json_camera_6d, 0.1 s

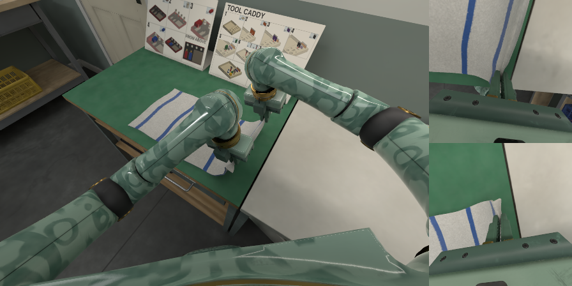R 172 -86 586, 26 46 85, 83 35 -44, 4. L 58 47 500, 25 50 83, 83 33 -45, 4. Base. Head -8 56. Camera 1344, 0 -56 -83
{"right": {"position": [0.172, -0.086, 0.586], "rotation": [0.501, -0.815, 0.293, 0.826, 0.347, -0.445], "gripper": 0.004}, "left": {"position": [0.058, 0.047, 0.500], "rotation": [0.501, -0.798, 0.336, 0.829, 0.331, -0.450], "gripper": 0.004}, "base": [0.000, 0.000, 0.000], "head": [-0.140, 0.976]}

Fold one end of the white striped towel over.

{"right": {"position": [0.172, -0.086, 0.586], "rotation": [0.499, -0.817, 0.290, 0.824, 0.343, -0.451], "gripper": 0.001}, "left": {"position": [0.058, 0.047, 0.500], "rotation": [0.501, -0.798, 0.336, 0.829, 0.332, -0.450], "gripper": 0.000}, "base": [0.000, 0.000, 0.000], "head": [-0.138, 0.976]}
